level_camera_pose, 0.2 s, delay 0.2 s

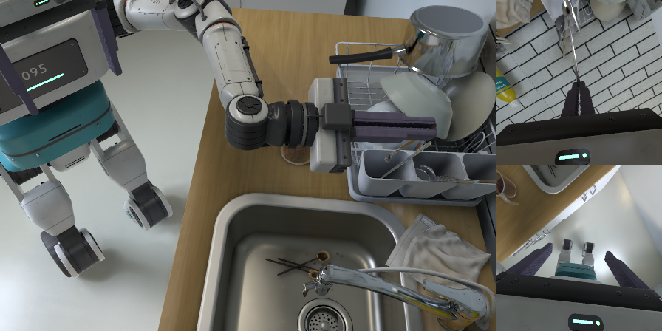R -267 443 485, 0 100 0, -78 0 -63, 128. L 259 453 404, 100 7 2, 1 -37 93, 5. Camera 869, 0 80 60, 100 -1 0
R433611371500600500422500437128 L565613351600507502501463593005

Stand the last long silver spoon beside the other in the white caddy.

L564632355600505502500465594001
